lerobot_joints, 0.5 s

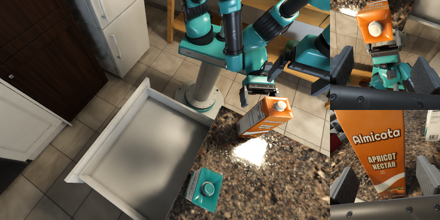R joints -40 48 122 -154 66 156, 548 225 1044, 93 32 -15, 33 -95 0, 94. L joints -20 20 86 -19 82 24, 584 221 1227, 0 0 -100, 0 -100 0, 94. Camera 931 27 1549, -39 -19 -90, -41 91 -1
{"right_j1.pos": -39.5, "right_j2.pos": 47.9, "right_j3.pos": 122.2, "right_j4.pos": -154.1, "right_j5.pos": 66.5, "right_j6.pos": 155.9, "right_grip.pos": 100, "left_j1.pos": -19.5, "left_j2.pos": 20.3, "left_j3.pos": 85.6, "left_j4.pos": -19.1, "left_j5.pos": 81.6, "left_j6.pos": 23.5, "left_grip.pos": 100}

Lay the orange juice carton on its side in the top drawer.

{"right_j1.pos": -37.4, "right_j2.pos": 51.9, "right_j3.pos": 116.3, "right_j4.pos": -156.1, "right_j5.pos": 64.6, "right_j6.pos": 155.4, "right_grip.pos": 100, "left_j1.pos": -19.5, "left_j2.pos": 20.3, "left_j3.pos": 85.6, "left_j4.pos": -19.1, "left_j5.pos": 81.6, "left_j6.pos": 23.5, "left_grip.pos": 100}
